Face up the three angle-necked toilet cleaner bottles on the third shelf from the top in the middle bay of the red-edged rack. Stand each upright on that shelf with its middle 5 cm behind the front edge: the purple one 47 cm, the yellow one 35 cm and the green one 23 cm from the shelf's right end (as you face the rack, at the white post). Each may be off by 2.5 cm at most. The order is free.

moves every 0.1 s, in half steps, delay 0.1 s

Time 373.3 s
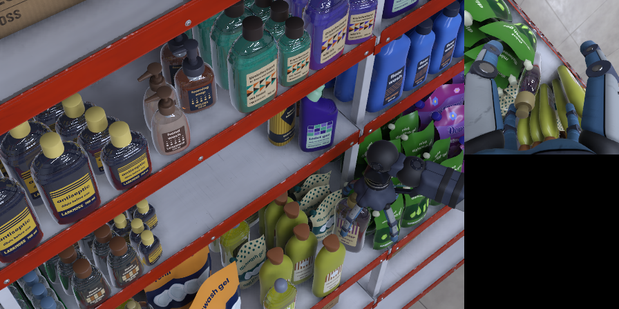C554 R568907495500600500420500440150t500414647i586500647m500586647r414500647e626847461

hold
R500496500501500502500
R500488500504500507500
R502476499510500517500
R504462499517500531500
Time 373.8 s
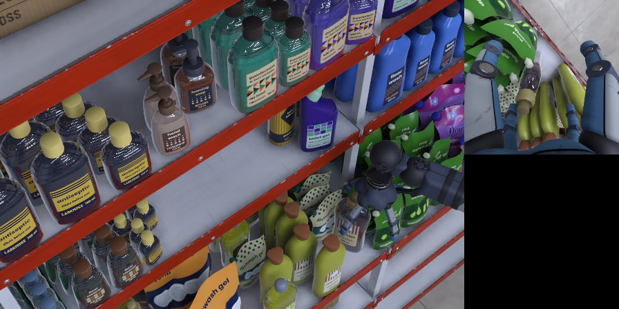C554 R568905495496600503420498440150t500414647i586500647m500586647r414500647e628848461

R507448498523500542500
R505436497527500550500
R503430497532500555500
R505430497534500557500
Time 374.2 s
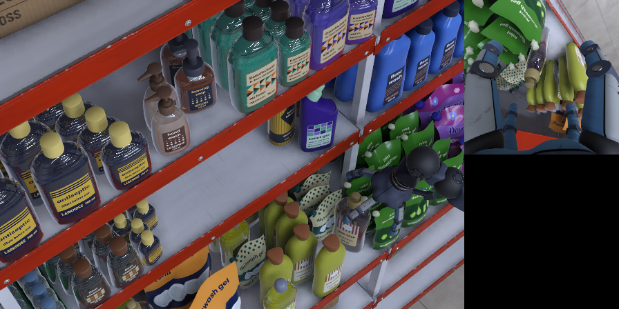C554 R568893495464591520423483439150t500414647i586500647m500586647r414500647e643855452

R507428498532500555500
R505426497529500552500
R500428498524504553500
R500430498516510553500
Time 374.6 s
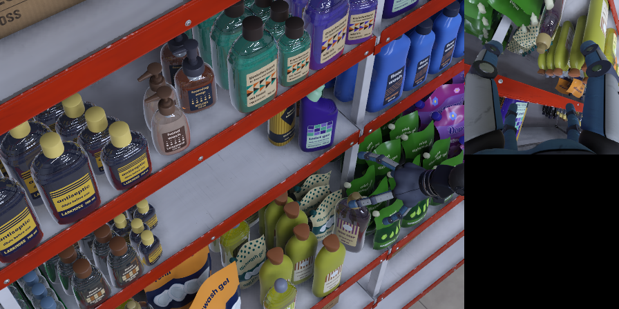C554 R568876495433564538432469433150t500414647i586500647m500586647r414500647e663857440

R501428496502516558500
R499428498486522567500
R497428497466526574500
R495428495448528578500
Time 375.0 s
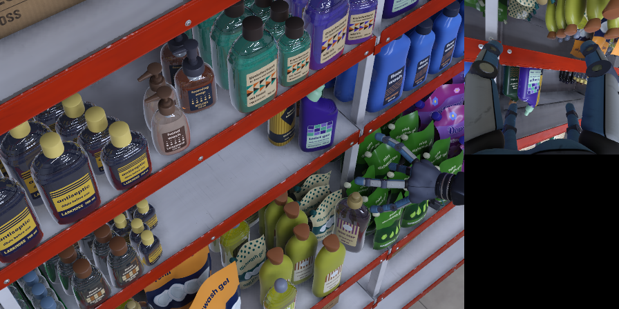C554 R567860494418531548444438445150t500414647i586500647m500586647r414500647e676855434

R495428495436526579500
R492428498428520577500
R490434500423516574500
R489442502419514573500
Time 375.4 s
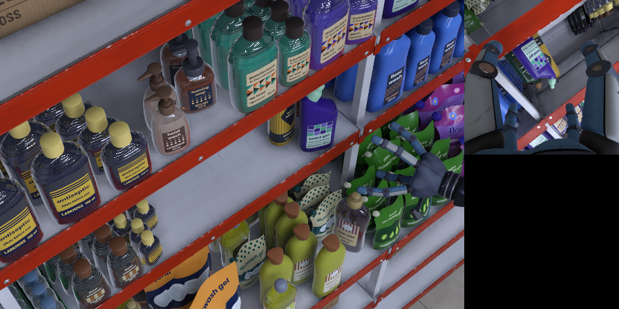C554 R566843494416508554488401495150t500414647i586500647m500586647r414500647e679855436

R487458503415512570500
R484474506414510566500
R484486508415512564500
R484496508415512564500
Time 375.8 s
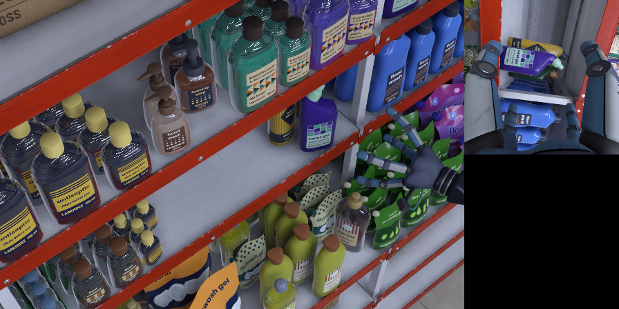C554 R563835495419501559539425554150t500414647i586500647m500586647r414500647e674856440

R484500508414512566500
R484500508414514568500
R484498506416514568500
R484500506418516569500
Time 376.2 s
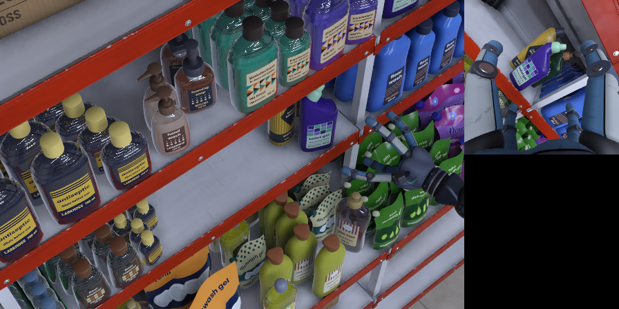C554 R560835497425502566566498575150t500414647i586500647m500586647r414500647e665857442

R486500505427514563500
R489500504440512553500
R493500504456510539500
R495500503472508524500
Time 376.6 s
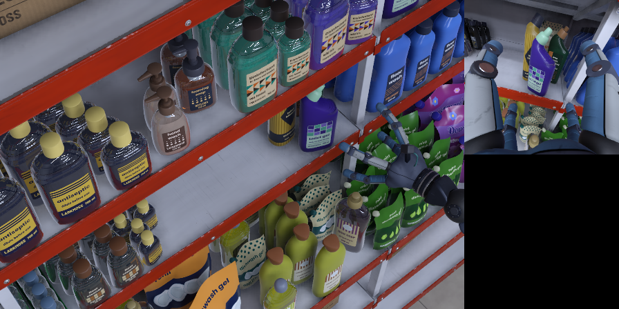C554 R557835498430505572559561553150t500414647i586500647m500586647r414500647e656857442

R498500500485504513500
hold
hold
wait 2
R488508507500508500500
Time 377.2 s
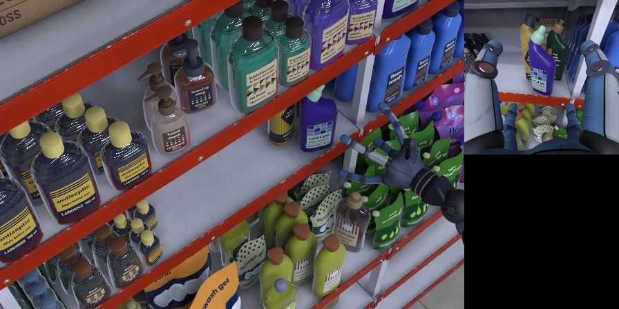C554 R557835498432506573554571545150t500414647i586500647m500586647r414500647e653857441

R474518514500516500500
R458526519500524500500
R449534523500530500500
R442536527500534500500
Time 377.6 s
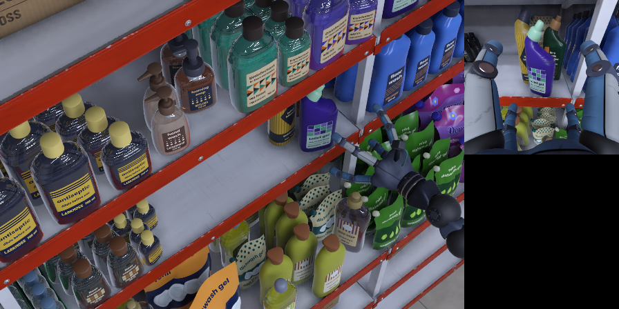C554 R552838501440506580559571539150t500414647i586500647m500586647r414500647e644855440

R445536532499532498500
R452526544499524498500
R462516557500514498500
R472514557
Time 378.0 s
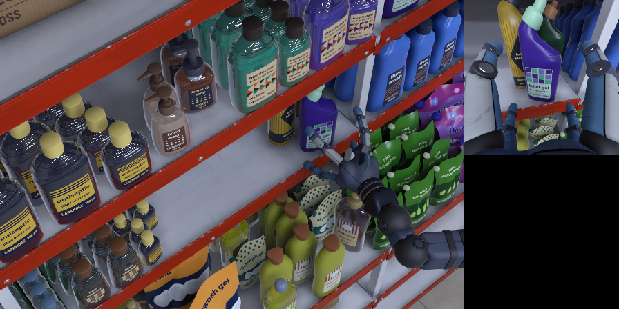C554 R541845509459506591566571525150t500414647i586500647m500586647r414500647e621847439

R478516548498500500500
R485518536
R490516526
R495510513
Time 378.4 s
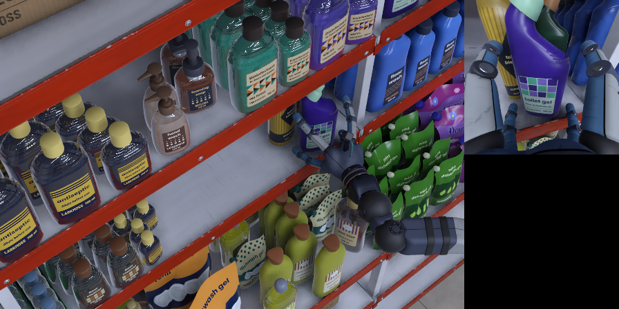C554 R536848520462506592567571523150t500414647i586500647m500586647r414500647e615844443

hold
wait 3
Rt500503500i497500500m500497500r504500500
Rt500505500i495500500m500495500r505500500
Rr505500500
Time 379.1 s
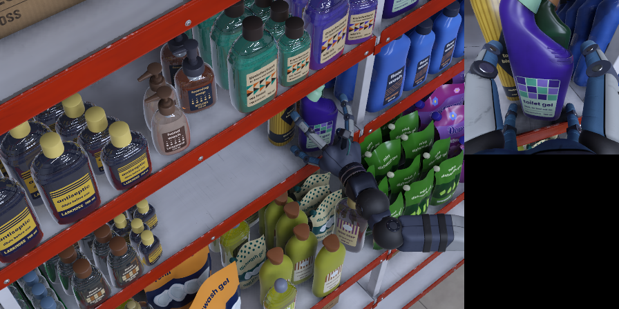C554 R535850522462506592567571523150t500416647i584500647m500584647r416500647e615843444

Rt500504500i496500500m500496500r504500500
Rt500503500i496500500m500496500r504500500
Rt500503500i496500500m500496500r504500500
Rt500503500i496500500m500496500r504500500
Rt500503500i496500500m500496500r504500500
Rt500503500i496500500m500496500r504500500
Rt500503500i496500500m500496500r504500500
Rt500503500i496500500m500496500r504500500
Rt500503500i496500500m500496500r504500500
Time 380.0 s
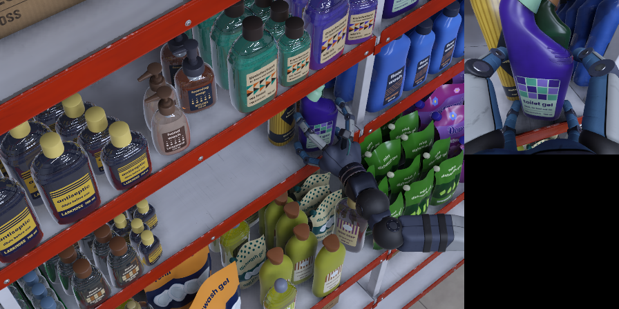C554 R535850521462506592567571523129t500427647i571500647m500571647r429500647e615843444

Rt500503500i496500500m500496500r504500500
Rt500504500i496500500m500496500r504500500
Rt500498500i496500500m500501500r504500500
Ri496500500r499500500
Rt500500499i501500500m499500500r500501500
Rt500512501i486500501m500485501r515500501
Rt500523501i471500499m500469499r531500499
Rt500530499i460500494m500459495r541500495
Ri463496494m496463495r536503495
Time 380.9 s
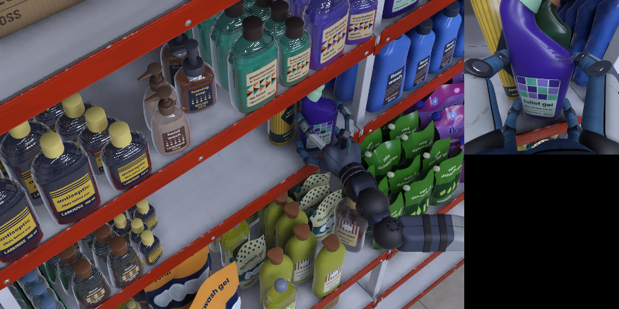C554 R535850521462506592567571523118t500431647i563502647m502565647r437498647e615843444

Ri468491495m492465496r529508496
Rt500526498i472487496m489466496r524512497
Ri472486496m488466496r524513497
Ri472485496r524514497
R500496502t500525499i472483496m487466496r524515496
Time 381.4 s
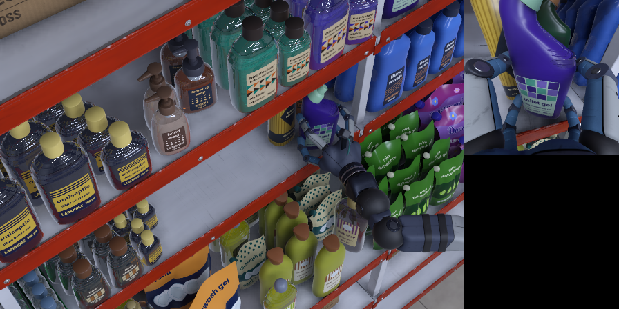C554 R535850521462507592568570523111t500434647i556507647m506561647r445494647e615843444

R500486502t500524499i472482495m486466496r524516496
R500474502i472480495m486466496r525517496
R498466501
R498470500t501523499i474478495m487467495r526518495
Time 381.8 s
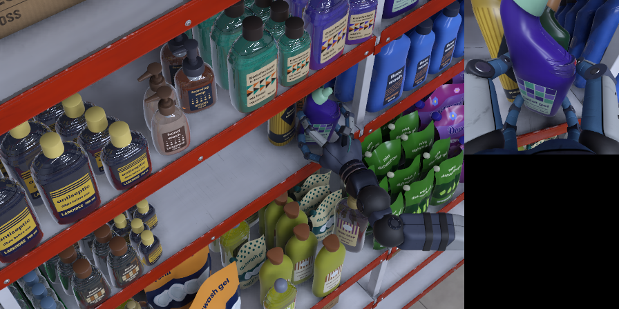C554 R535846522462507592567570523107t500436647i554506647m504559647r446495647e615843444

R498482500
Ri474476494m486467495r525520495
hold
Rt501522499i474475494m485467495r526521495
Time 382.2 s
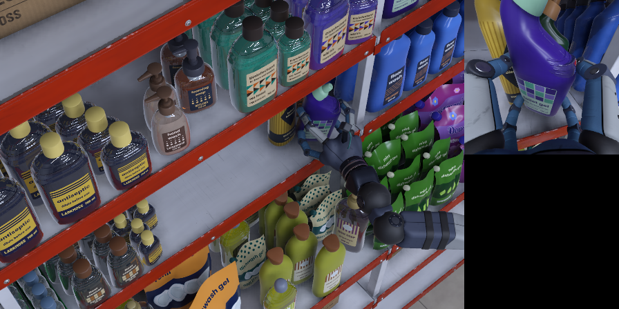C554 R535844521462507592567570523107t500436647i554506647m504560647r445495647e614843444

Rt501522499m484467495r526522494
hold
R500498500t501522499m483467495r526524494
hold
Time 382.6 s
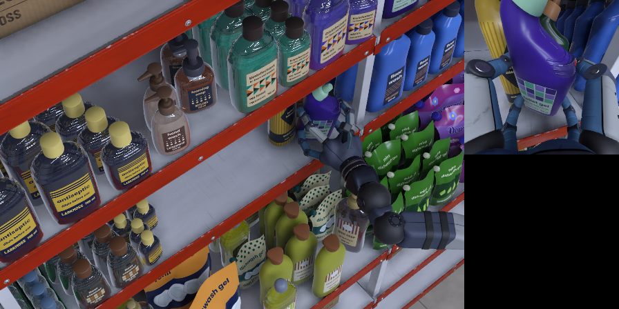C554 R535844521462506592567571523107t500437647i554506647m504560647r445496647e614843444

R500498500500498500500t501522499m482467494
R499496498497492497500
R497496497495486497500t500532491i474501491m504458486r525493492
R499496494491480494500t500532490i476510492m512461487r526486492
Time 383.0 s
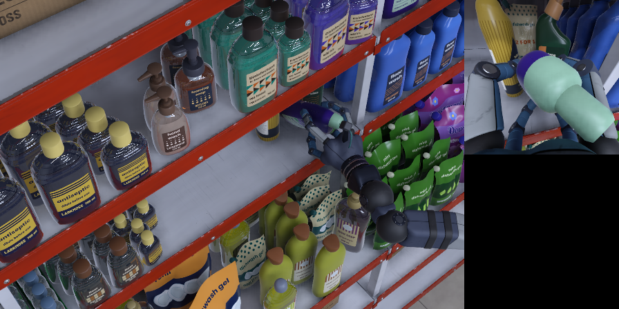C554 R535844521458509590567570524080t500450647i536484644m486546646r463518644e616844444

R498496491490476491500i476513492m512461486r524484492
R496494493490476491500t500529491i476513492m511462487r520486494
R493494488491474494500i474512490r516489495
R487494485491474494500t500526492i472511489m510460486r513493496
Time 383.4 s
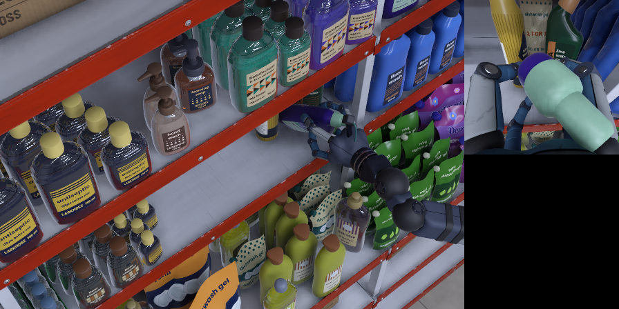C554 R534844519445520581567568530077t500456646i537492645m492548647r471505643e622848446

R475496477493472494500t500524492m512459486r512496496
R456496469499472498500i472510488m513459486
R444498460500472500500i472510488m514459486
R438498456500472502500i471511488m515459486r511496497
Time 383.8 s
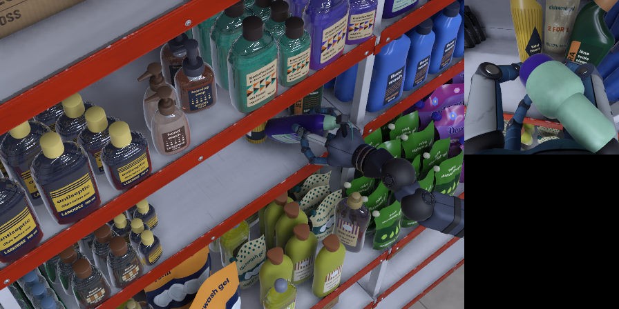C554 R527844513430526567563566540077t500457646i537496646m493549647r472503643e626849448

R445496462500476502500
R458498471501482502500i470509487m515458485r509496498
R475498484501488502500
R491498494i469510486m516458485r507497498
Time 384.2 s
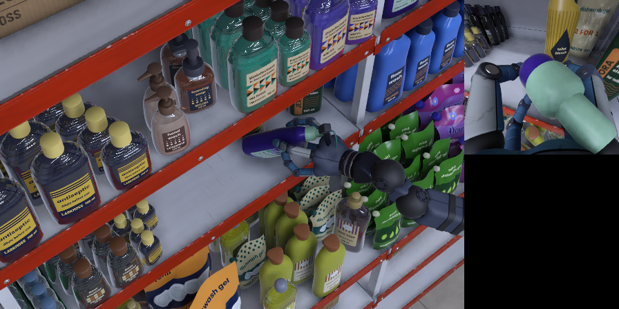C554 R515844505420526555556566550077t500457646i537498646m494549647r473502643e624848449

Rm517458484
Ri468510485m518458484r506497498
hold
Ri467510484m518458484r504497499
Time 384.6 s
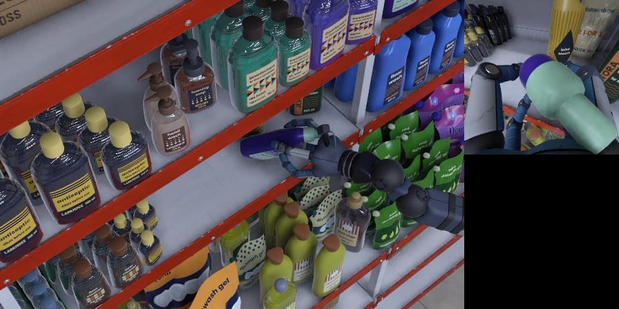C554 R515844504420526554555567550077t500457646i537500646m496550647r473501643e624848449

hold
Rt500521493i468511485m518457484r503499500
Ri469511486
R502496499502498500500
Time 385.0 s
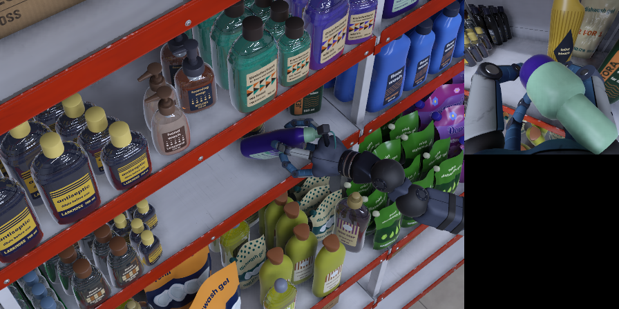C554 R515844504420526554555567550077t500458646i537500646m498551647r473500643e624848450

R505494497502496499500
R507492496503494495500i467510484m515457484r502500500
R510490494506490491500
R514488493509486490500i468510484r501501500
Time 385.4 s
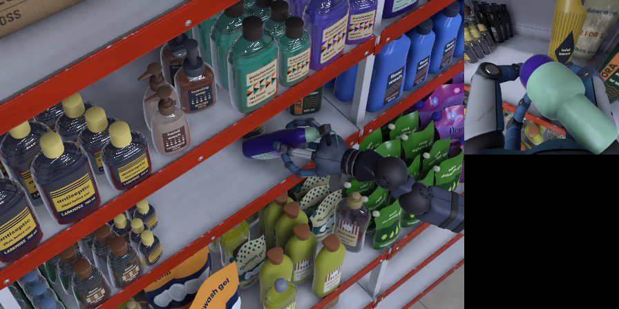C554 R516843503419527551555564554077t500458646i537502646m499551647r473501644e625849450

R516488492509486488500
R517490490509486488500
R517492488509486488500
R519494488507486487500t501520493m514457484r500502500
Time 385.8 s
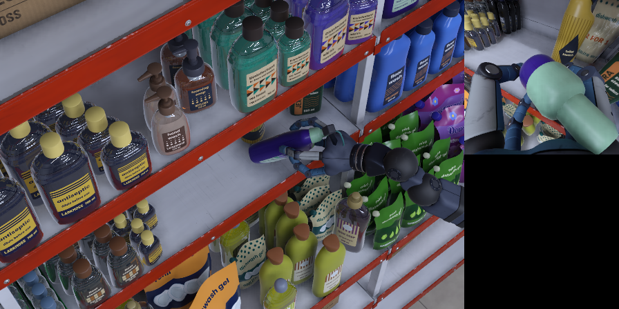C554 R520841501417533544555554563077t500458646i537503646m499551647r473501644e627850451

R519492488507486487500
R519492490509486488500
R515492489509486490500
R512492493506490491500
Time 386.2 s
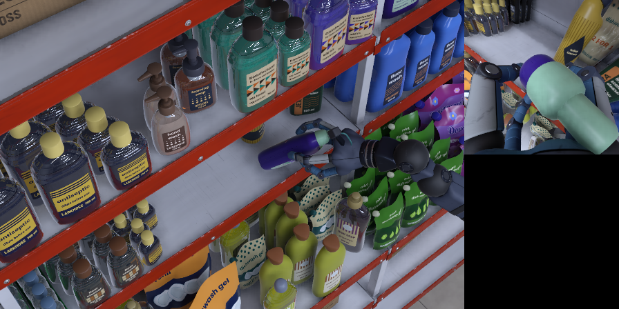C554 R524840498416539537553545572077t500458645i537503646m499551647r472502644e630850453

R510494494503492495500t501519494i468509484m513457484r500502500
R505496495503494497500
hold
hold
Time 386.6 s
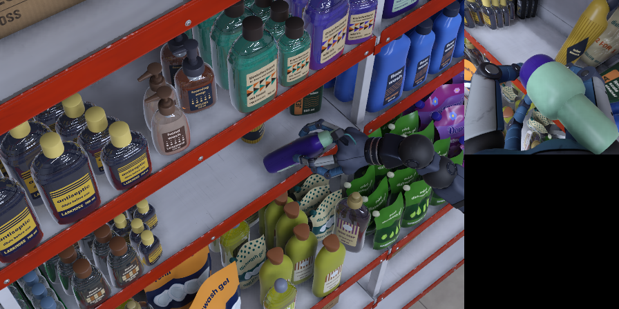C554 R526840497416542534551540576077t500458645i536504646m498551647r471503644e631850454

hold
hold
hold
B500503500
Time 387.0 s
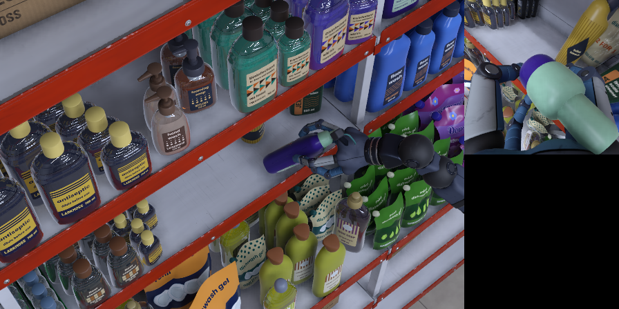C554 R526840497416542534551540576077t500457645i536504646m498550647r471503644e630850454

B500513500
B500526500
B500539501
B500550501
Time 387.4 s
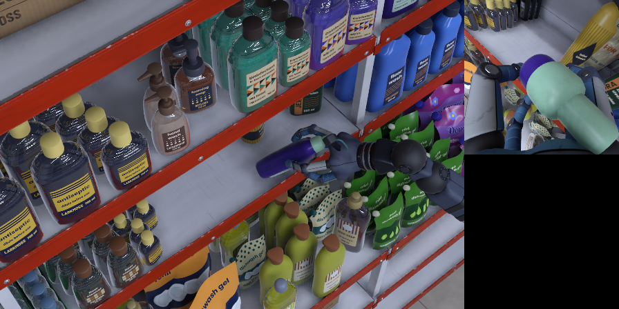C554 R520840492416542534551540576077t500457645i536504646m498550647r471503644e626850451

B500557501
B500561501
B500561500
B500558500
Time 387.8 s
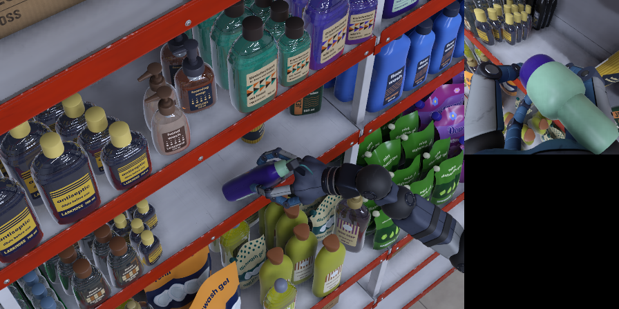C554 R499840477416542534551540576077t500457645i536504646m498550647r471503644e607850437

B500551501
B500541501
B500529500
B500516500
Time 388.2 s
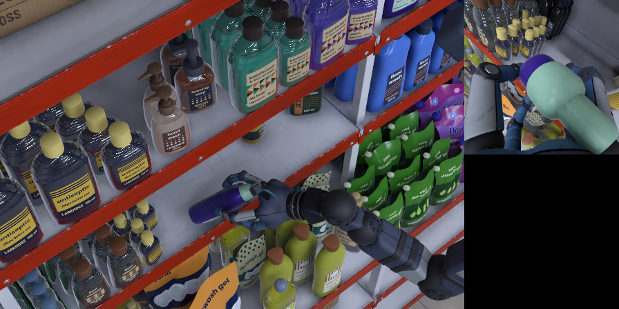C554 R482840464416542534551541576077t500457645i536504646m498550647r471503644e588850423

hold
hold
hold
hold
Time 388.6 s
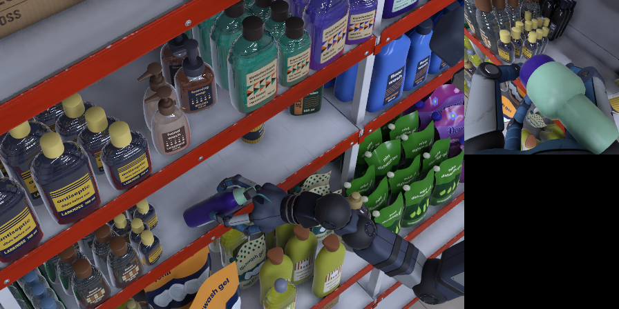C554 R481840462416542534551540576077t500457645i536504646m498550647r471503644e585850420

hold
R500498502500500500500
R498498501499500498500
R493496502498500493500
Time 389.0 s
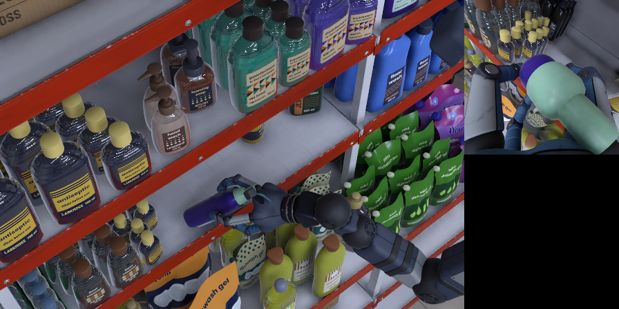C554 R481840463416543533551540576077t500457645i536504646m498550647r471503644e585850421

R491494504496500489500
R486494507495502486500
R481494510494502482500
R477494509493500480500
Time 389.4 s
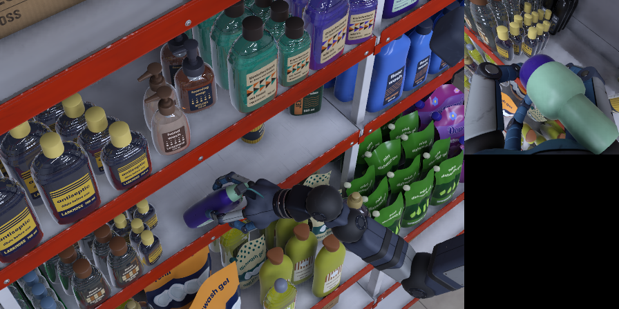C554 R479840463420550533554538575077t500457645i536504646m498550647r471503644e579848423

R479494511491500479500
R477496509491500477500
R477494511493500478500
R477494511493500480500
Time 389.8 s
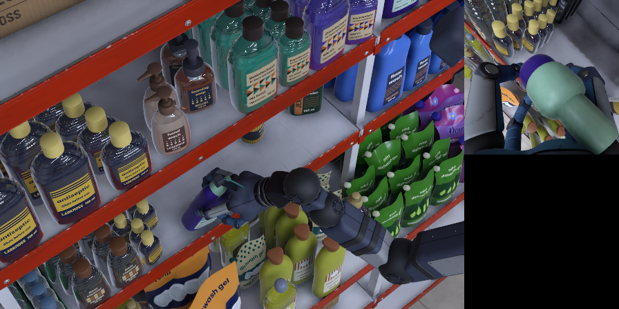C554 R473840465431567528561533572077t500457645i536504646m498550647r471503644e568840427

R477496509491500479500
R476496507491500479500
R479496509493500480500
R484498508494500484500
